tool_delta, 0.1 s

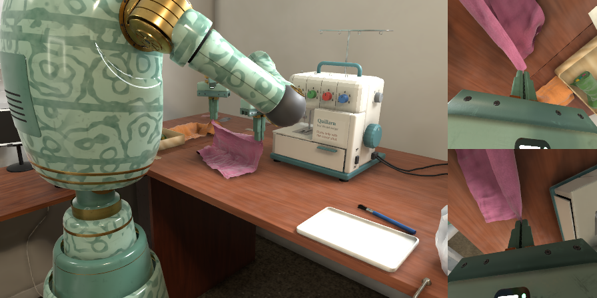R 109 308 1080, 2 100 0, 83 -1 55, 2. L -35 294 1299, 0 100 -1, -97 0 26, 2. Base. Camera 416, 0 31 95, 100 0 0

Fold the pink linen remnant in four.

R500498477500500500502 L502502477499500491502 B500500500
